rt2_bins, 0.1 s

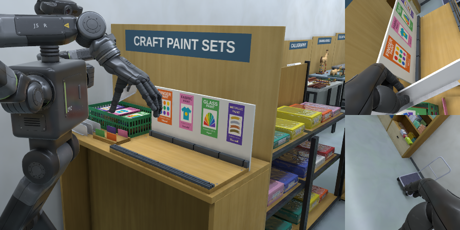R 382 -326 405, 0 0 -100, 100 0 0, 96, tips 15 -12 123, 21 106 124, 4 106 125, -13 107 122, -28 104 102. L 106 566 283, -1 5 -100, -100 8 1, 0, tips 15 -41 124, 16 -54 126, 7 -45 63, -10 -43 56, -22 -42 51. Base. Camera 587 -1116 613, -13 96 -26, 99 14 2

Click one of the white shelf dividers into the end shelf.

0 128 128 128 128 128 128 0 128 128 128 128 128 128 128 128 128 128 128 128 128 128 128 128 128 128 128 128 128 255 128 128 128 128 128 128 128 128 128 128 128 128 128 128 128 129 128 125
